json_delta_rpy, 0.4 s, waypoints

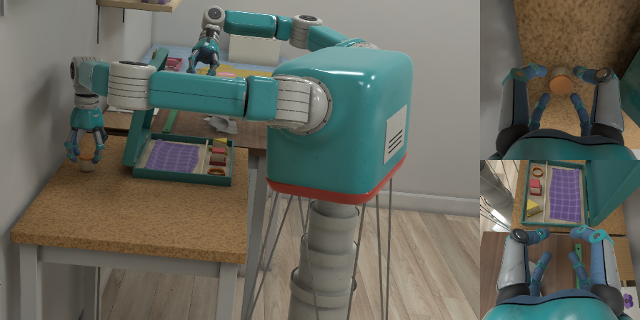R 515 -190 175, -23 68 -70, 90 -12 -41, 46, tips 0 -30 123, 29 0 123, 0 30 123, -30 0 123. L 577 258 41, 0 -1 -100, -25 -97 1, 55, tips 0 34 123, 34 0 123, 0 -34 123, -34 0 123. Base. Camera -428 1554 634, 39 -86 -33, -89 -44 10

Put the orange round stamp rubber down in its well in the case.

{"right": {"position": {"x": -0.3, "y": 0.1, "z": 0.2}, "thumb": {"thumb_x": 0.0, "thumb_y": -0.2, "thumb_z": -0.2}, "index": {"index_x": 0.4, "index_y": 0.0, "index_z": -0.8}, "middle": {"middle_x": 0.0, "middle_y": -0.1, "middle_z": 0.1}, "ring": {"ring_x": -0.6, "ring_y": 0.0, "ring_z": -0.3}}, "left": {"position": {"x": -0.6, "y": -0.1, "z": -5.8}, "rotation": {"roll": 0.0, "pitch": -0.1, "yaw": -0.1}, "grip": 0.36, "thumb": {"thumb_x": 0.0, "thumb_y": -8.0, "thumb_z": 0.0}, "index": {"index_x": -7.0, "index_y": 0.0, "index_z": 0.0}, "middle": {"middle_x": 0.0, "middle_y": 7.0, "middle_z": 0.0}, "ring": {"ring_x": 8.0, "ring_y": 0.0, "ring_z": 0.0}}}
